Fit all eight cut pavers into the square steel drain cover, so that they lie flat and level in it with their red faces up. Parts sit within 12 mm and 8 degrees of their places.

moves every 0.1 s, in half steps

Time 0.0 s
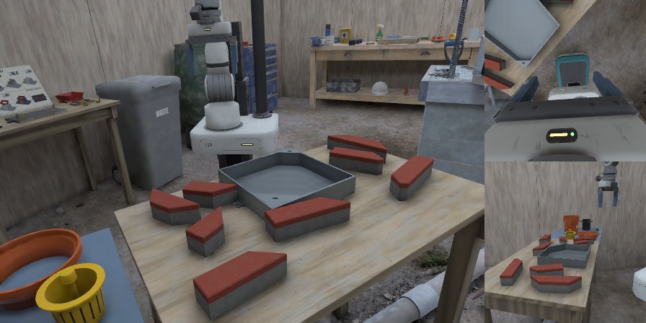C524 R478533480500600499401500516110e475458572

hold
B503500500
B511500499
B522500499
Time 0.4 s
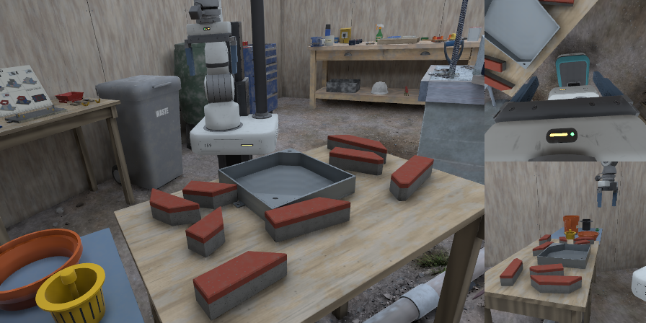C524 R477533477500600499401500516110e474458570

B532500498
B539500497
B545500495
B548499494
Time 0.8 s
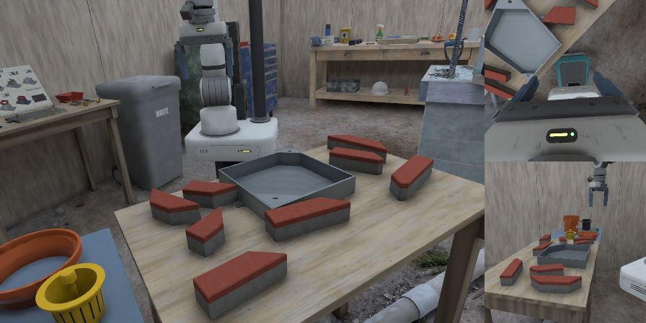C524 R475533463500600499401500516110e472458554

B548499493
B546499494
B540499496
B532499497
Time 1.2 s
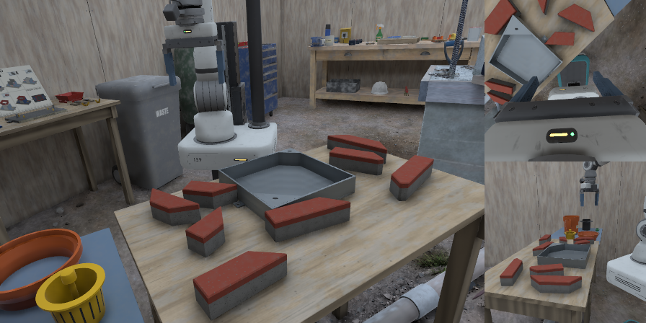C524 R470533441500600499402500518110e469458536

B522499498
B511498500
hold
hold
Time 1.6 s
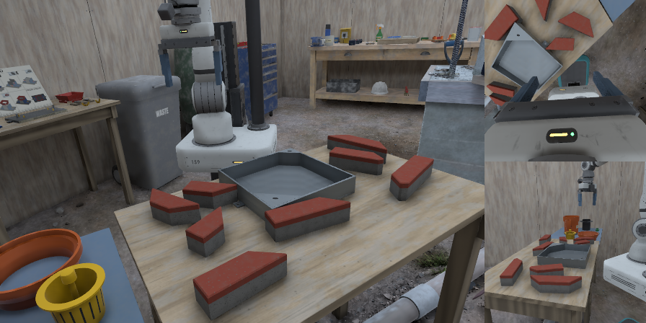C524 R469533438500600499402500518110e468458530

hold
R496504494500494500460 B500500500
R493512491500488500460
R483530480500474500460
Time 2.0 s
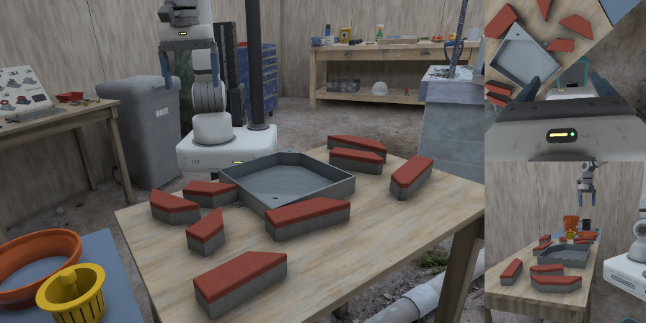C524 R468534437500600499401500514101e468458529

R472550469500460500465
R467570460500450500500
R465584459500446500500
R465590459500446500500
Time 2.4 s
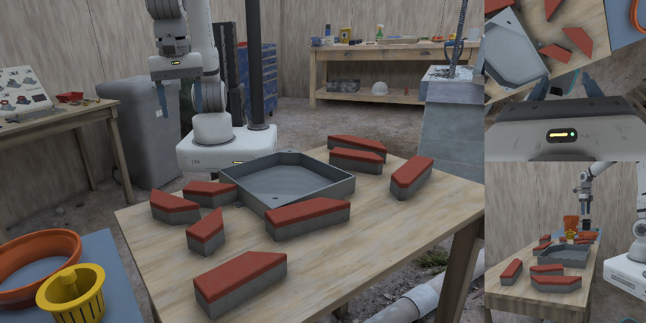C524 R462548429500600500402500480066e467459517

R463588458500446500500
R464588457500446500500
R465590459500446500500
R467590460498448499500
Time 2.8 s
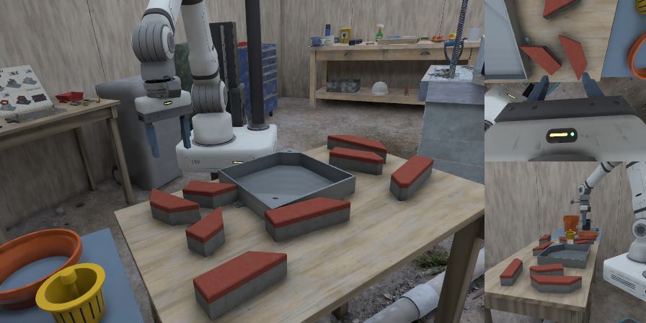C524 R454569419500600501420501440066e464462501

R468586463498450499500
R472576469500458500500
R480564476499470502500
R488548486497482501500
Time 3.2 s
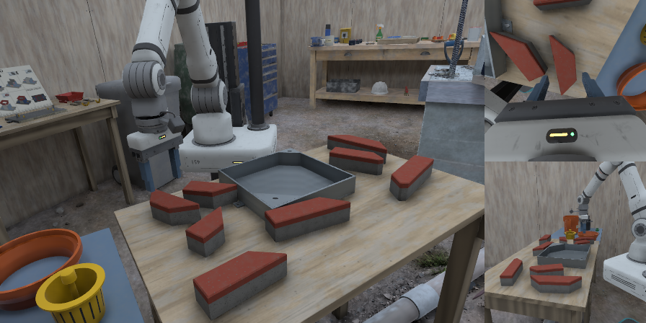C524 R449585413500600500439500421066e460468487

R495532496498490499500
R498516499
hold
R500500500
hold
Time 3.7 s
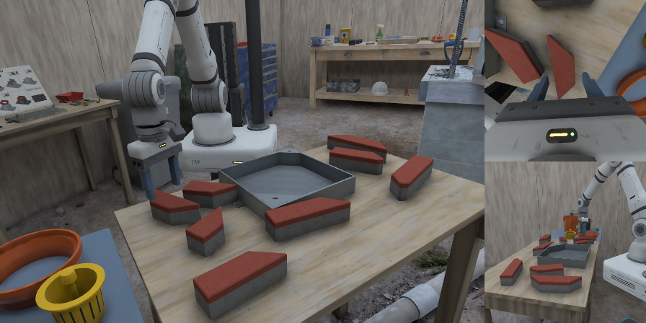C524 R448588413501600500441500419066e460470484

hold
R499508502
R501518503
R501528503501500503500
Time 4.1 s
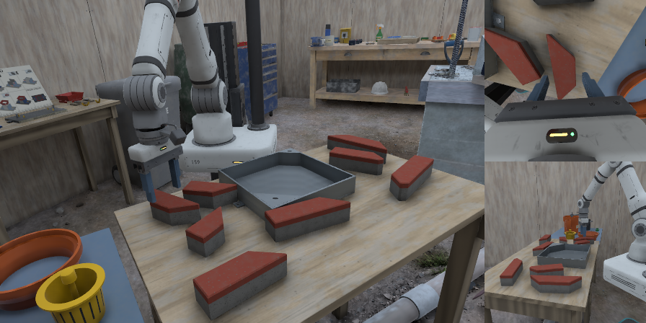C524 R448590413501600500441500419066e459470483

R501530503
R501524503
R502514501500500500471
R502506501
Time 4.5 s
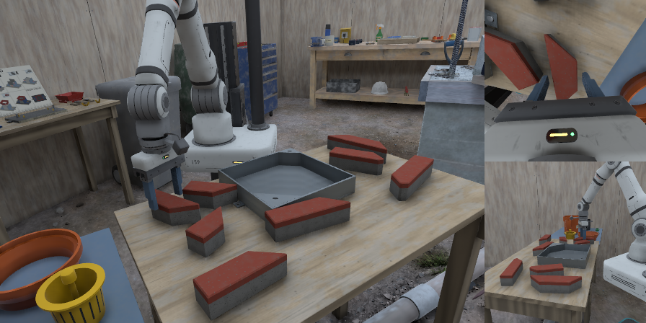C524 R448595413499600500441500419065e459472480

hold
R500502500
hold
hold
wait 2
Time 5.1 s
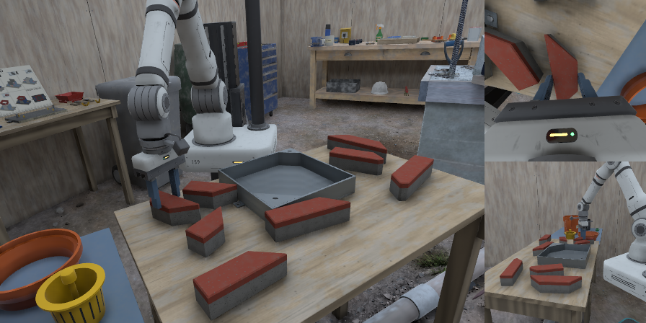C524 R449595413499600500441500419050e459472480

R500490500
R500474500
R500442500
R500418500498502499500
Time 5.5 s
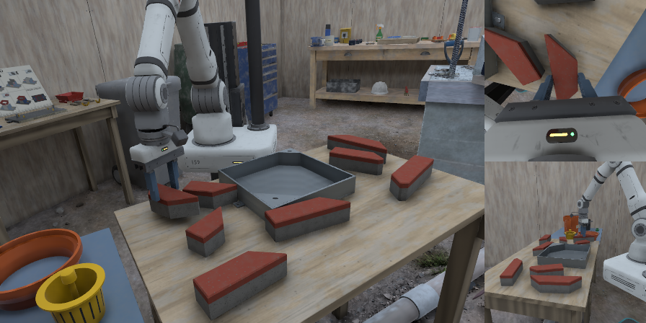C524 R448590413499600501441500419050e460470483

R505414504498506499500
R515430511500516500500
R539460525502538501500
R561482541500560500500
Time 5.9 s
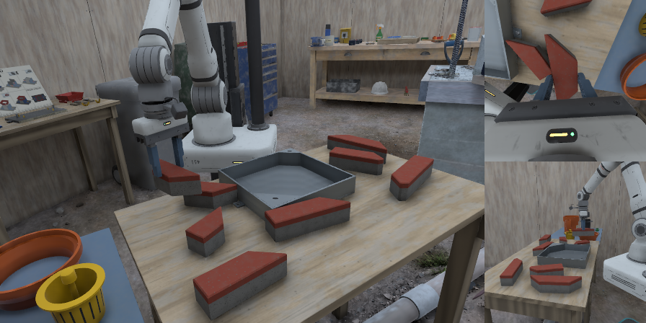C524 R454577417499600501426500432050e463466492

R575494553500574500500
R582494558500582500500
R586496558502586501500
R586496558502588501500
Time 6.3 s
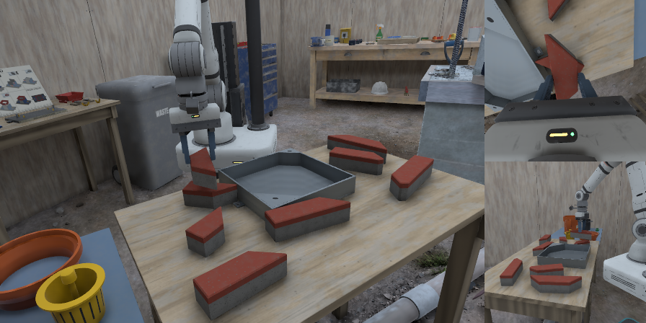C524 R471576429499600501401499486050e468462502

R585496560500586500500
R585496560500586500500
R585496560500586500500
R586496558501588498500
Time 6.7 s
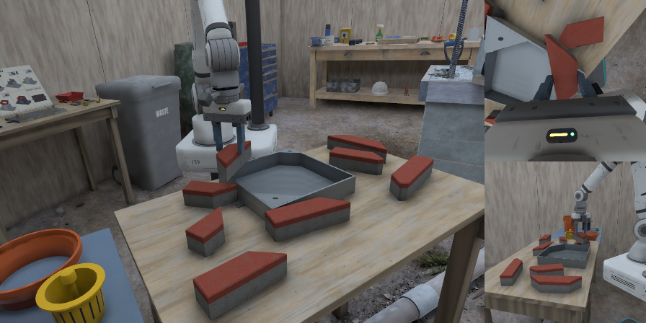C524 R487576440499600500408499540050e472460511

R586496558501588498500
R586496558500586500500
R586496558500586500500
R586494558500586500500
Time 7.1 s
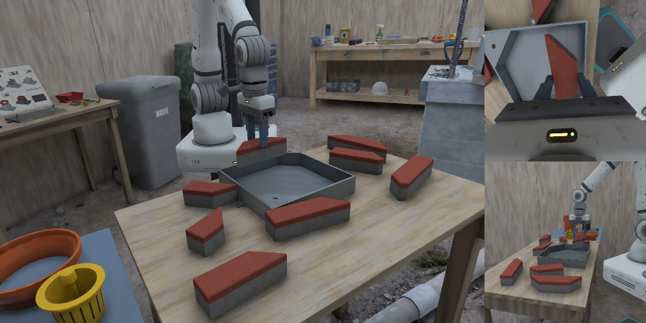C524 R508576454500600500457500590050e474459517

R584496557500586500500
R583498555500584500500
R573500548500574500500
R560502538500560500500
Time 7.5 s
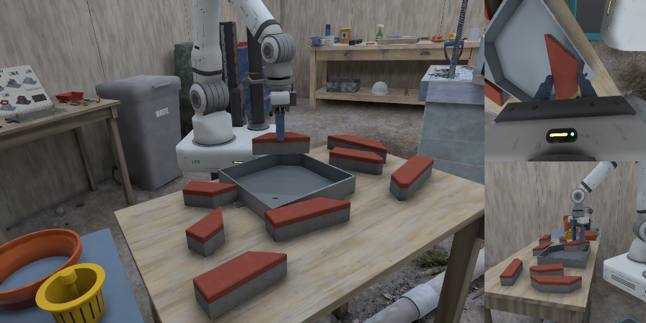C524 R524577465500600500512500599050e477459520

R539504525500538500500
R521504513500520500500
R507500503
R503498499
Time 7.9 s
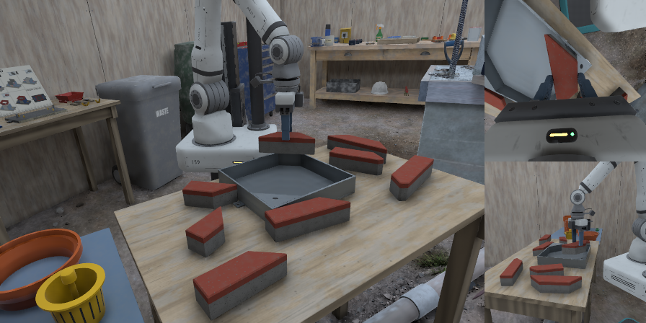C524 R528578467500600500526500597050e479459519

hold
hold
hold
R501502503498500499500
R504508506496500498500
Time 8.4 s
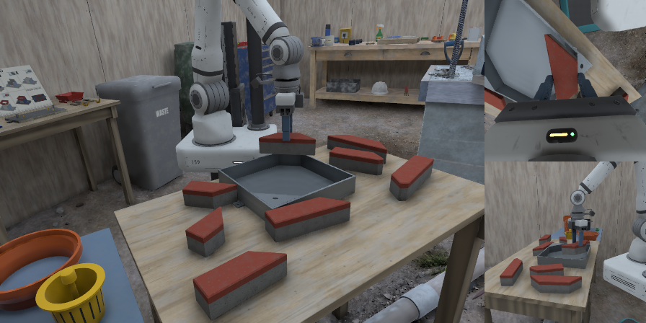C524 R528579467501600500525500597050e479459519

R502524505
R501538503
R501548503
R502548505
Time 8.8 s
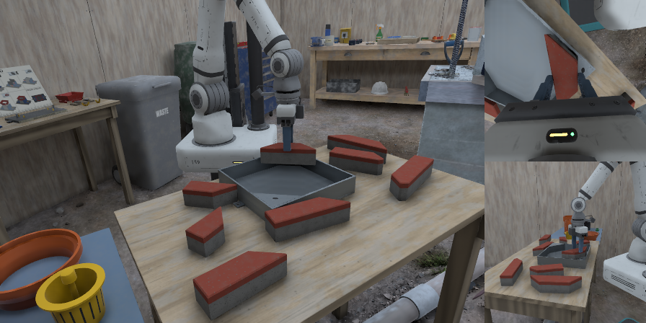C524 R529587468501600498525501597050e483460515

R500538506
R498526504
R499512502
R499506502500500500511
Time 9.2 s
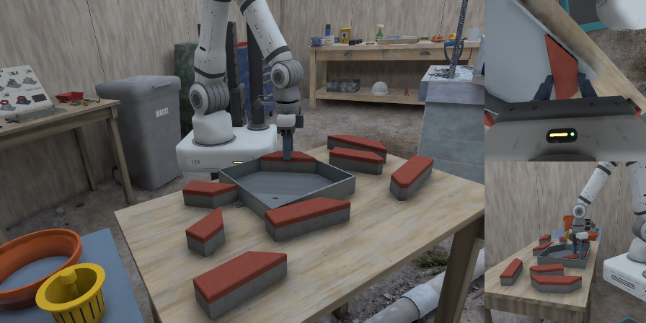C524 R529594469501600499525501597050e488462511

R500500500
hold
hold
hold
hold
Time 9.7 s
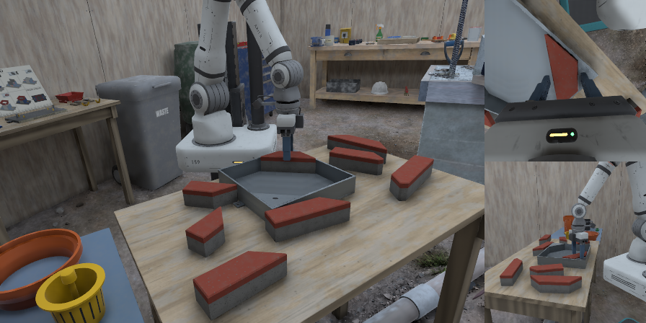C524 R529594469501600498525501597061e488462511

R500486500500500500505
R498474499
R490468487500496500500
R482474471500488500500
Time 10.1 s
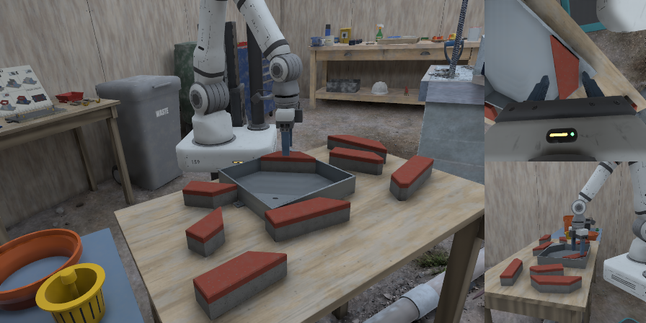C524 R527589467501600498523501597066e485461513

R465484444500478500500
R450494422502468501500
R441500408502464501500
R439502403500462500500
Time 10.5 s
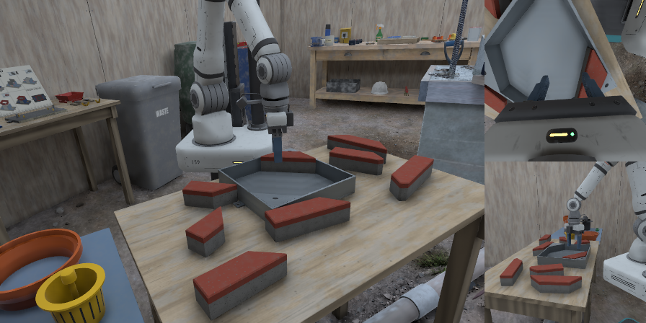C524 R519587453501600500504500600066e483462508

R437500404500460500500
R435500401499458502500
R435500401499460502500
R437500402499460502500
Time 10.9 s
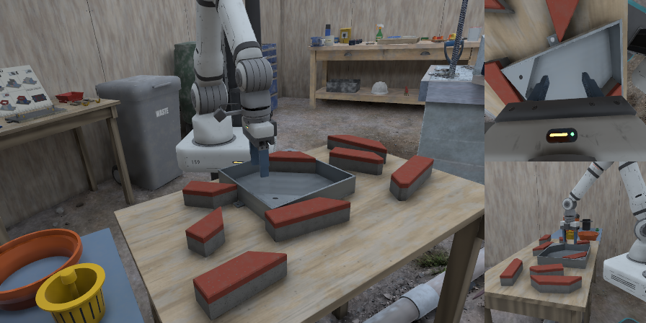C524 R505587433501600500475500597066e481465496

R437500402500460500500
R438500400500460500500
R436500399497460501500
R437500402497460501500
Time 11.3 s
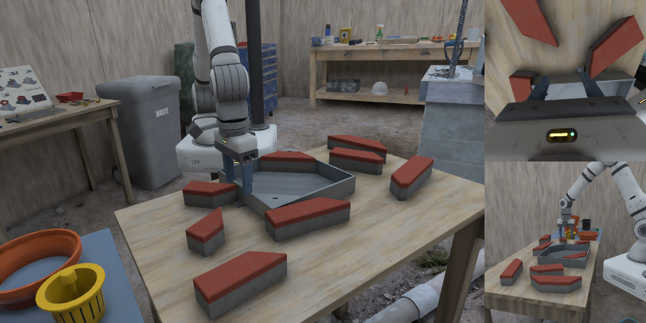C524 R492587412501600501448500586066e477471483

R437500404499460502500
R438502404499462502500
R446504416499466502500
R458504435498472499500
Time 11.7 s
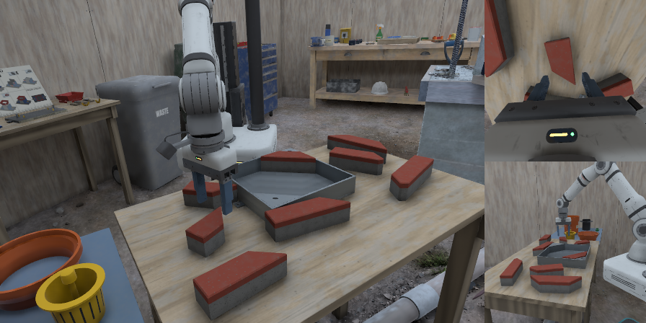C524 R479588392500600501427499568066e473479470

R474506459498482499500
R487506479
R495504491499498502500
hold
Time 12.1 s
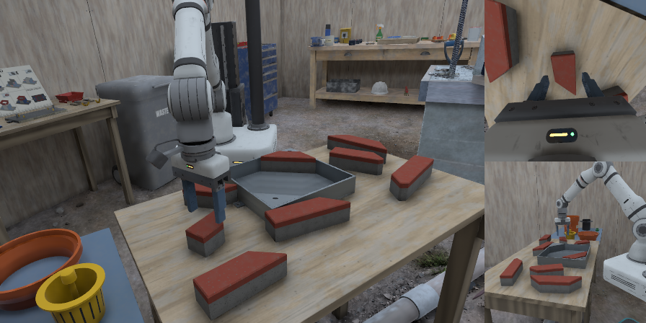C524 R475589386500600500421500562066e471482465

hold
hold
hold
R502506501
R504514502
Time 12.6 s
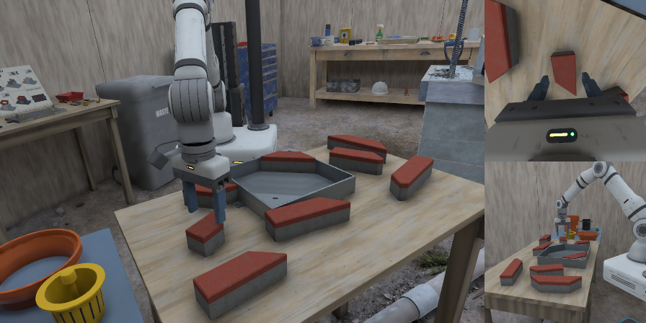C524 R475590386500600500421500562066e471482465

R503522503
R503526503
R504520502
R502512501501500498472
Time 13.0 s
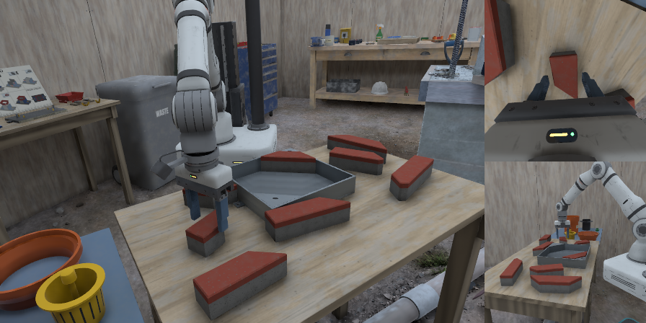C524 R476595386500600500421500562066e472484464

R500504500
R498502499
hold
R500500500
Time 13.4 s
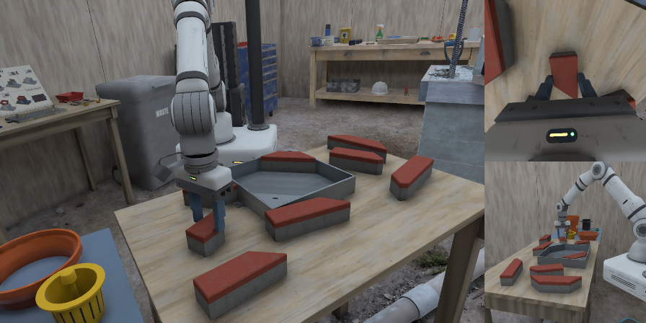C524 R476595386500600501421500562050e471484463

hold
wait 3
R500488500
R500472500
R500442500
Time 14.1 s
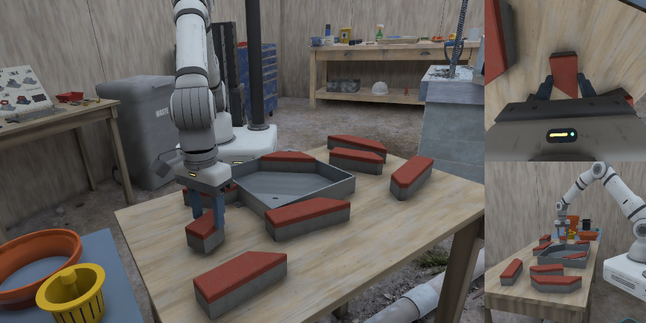C524 R476592386500600501421500562050e471483464

R501416503
R503414508498494499500
R509432519498484499500
R520462545498464499500
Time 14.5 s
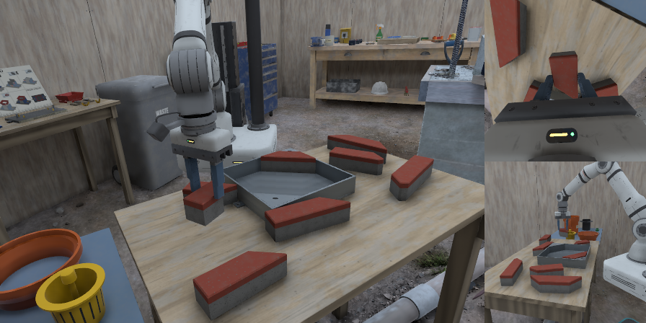C524 R477577389501600500417501555050e471477471

R533484570497446497500
R542494590498432495500
R544496597500424496500
R545498599500420494500
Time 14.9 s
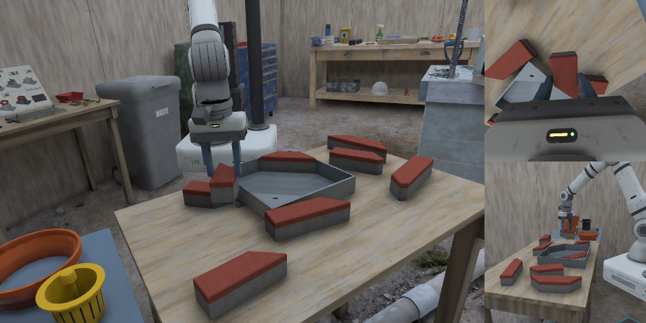C524 R485576405503600499401504515050e473469485

R546496602500420494500
R546496602500420494500
R546496602502420494500
R544498601504420495500
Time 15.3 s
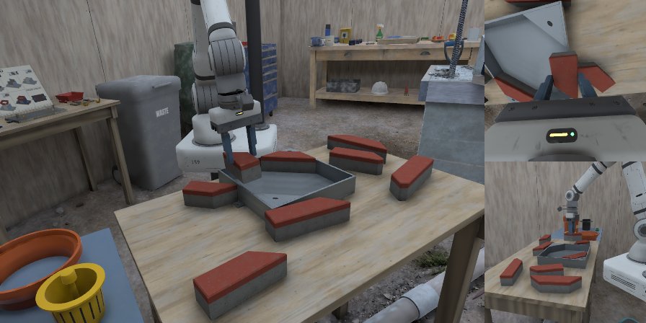C524 R495576427507600503410507458050e475463499

R543498603504420495500
R543498603504420495500
R543496599506422496500
R538500585506432496500
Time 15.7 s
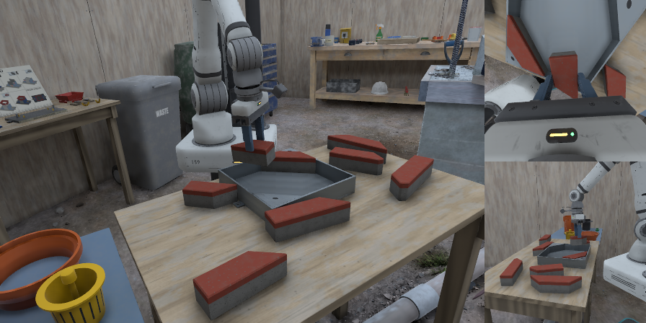C524 R505576450505599510454512412050e475460511

R529504569505446498500
R518506545503464499500
R510504524503482499500
R503502508
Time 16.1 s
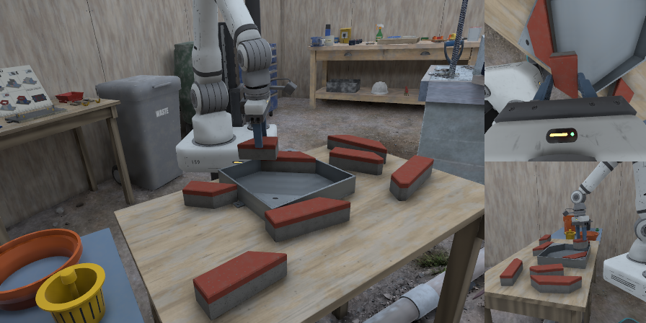C524 R508578459504599513475514404050e475459515

R499500502500498500500
R500498500
hold
hold
hold
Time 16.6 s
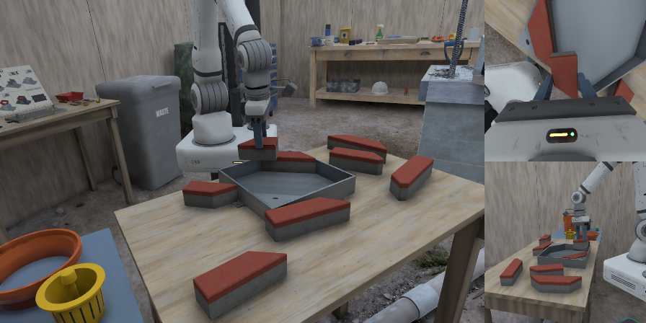C524 R508578459504599513475514404050e476459515

R499502497
R499510497
R499524497
R500536500
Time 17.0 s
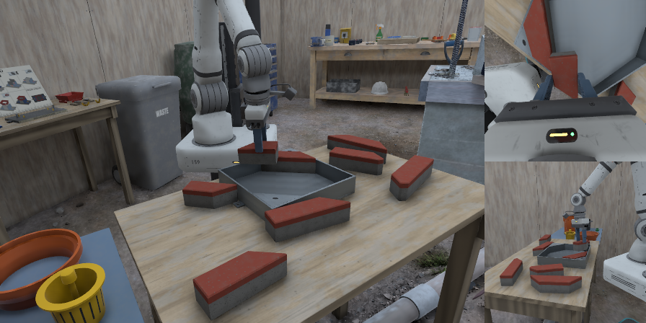C524 R508582458504599513475514404050e477460512

R500546504
R500546504
R500538506
R500526504
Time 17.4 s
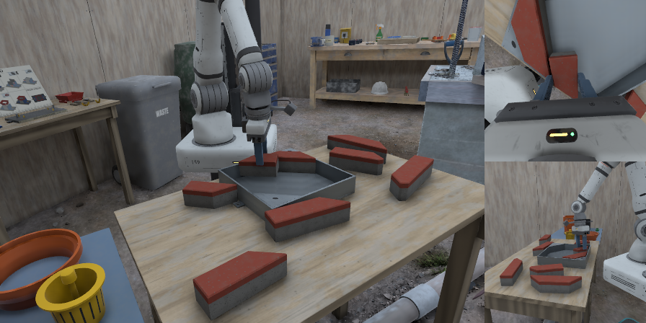C524 R508592459504599513475514404050e480462505

R501512503
R500506500500502500511
hold
R500500500500500500500
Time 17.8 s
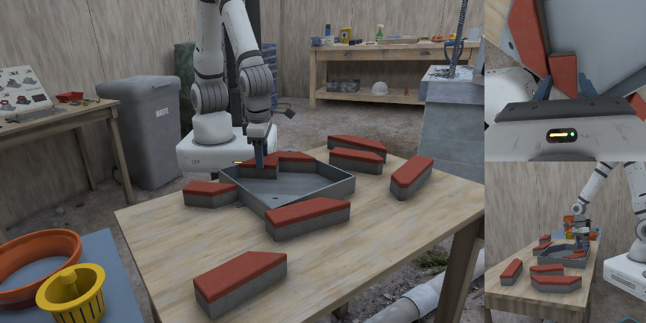C524 R508593459503599513474513404058e481462504

hold
hold
hold
R499486502500500500505
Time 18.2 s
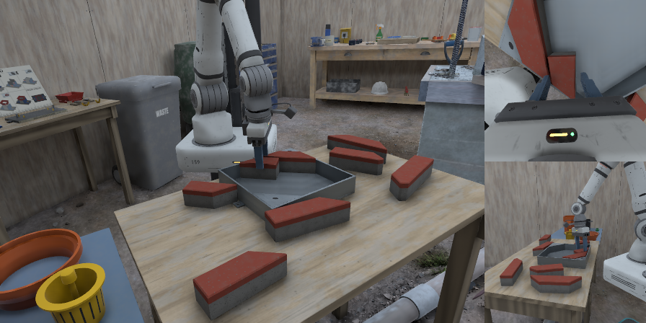C524 R508593459503599513475513404061e481462504

R501474503
R515468506498502499500
R534474512498508499500
R564484523497514501500
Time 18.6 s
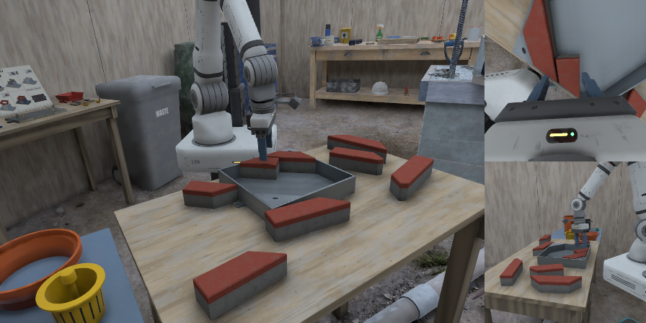C524 R513587461504599512471512405066e479461509

R588494533497518503500
R605500540497522503500
R609500544496524500500
R612500543496524500500
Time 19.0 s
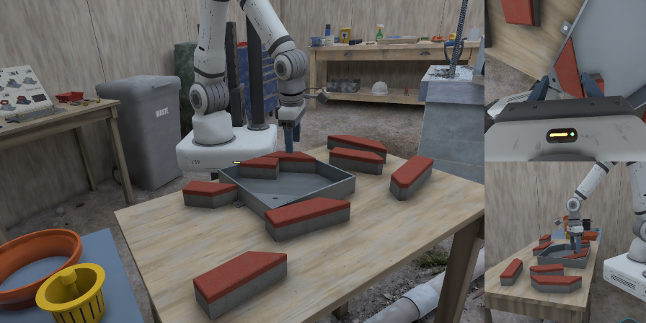C524 R532587468504600508458509410066e486461511

R612500543495524502500
R612500543497524503500
R612500543497522501500
R612500543496524500500
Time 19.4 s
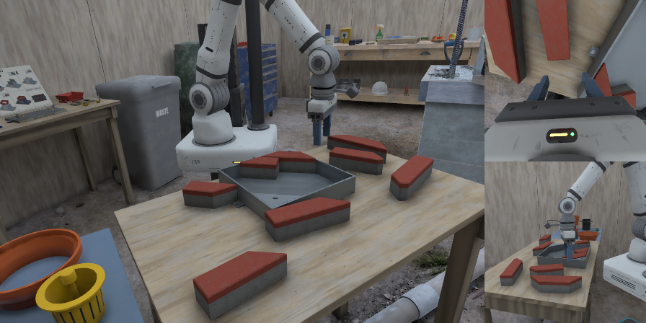C524 R556587478503600505443505418066e497464512

R612502543495524502500
R611502545497524503500
R608502542497522503500
R594502535497520501500
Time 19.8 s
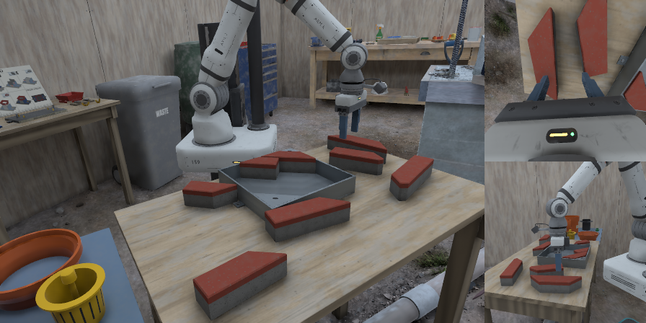C524 R581587488501600501429501430066e511469513

R576506530497516501500
R549508518500510500500
R524510510500504500500
R507506503
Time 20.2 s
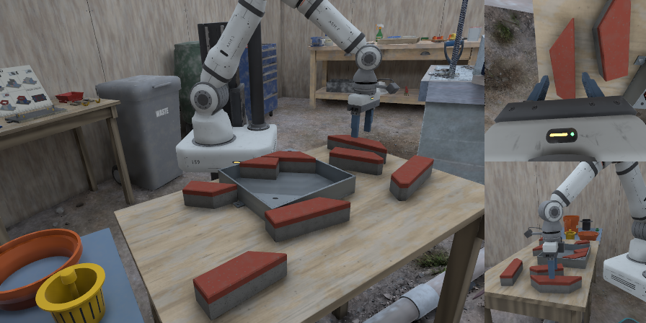C524 R590589491500600500424500435066e519474514

hold
hold
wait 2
R499508502500502500500
R498516504
